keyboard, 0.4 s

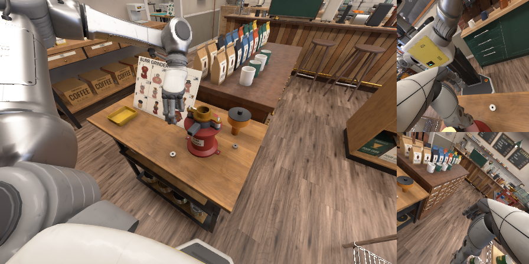R 500 102 77, 0 100 0, 42 0 91, 104, tips 9 -10 133, 25 112 135, 7 113 135, -11 113 131. L -85 310 399, 0 100 0, 5 0 100, 66, tips 12 -10 134, 25 -92 135, 7 -92 135, -11 -43 71. Base. Head 25 45. Camera 547, 0 71 70, 100 0 0

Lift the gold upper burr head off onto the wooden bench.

R> d1 f1 L> d81 r11 w38 e22
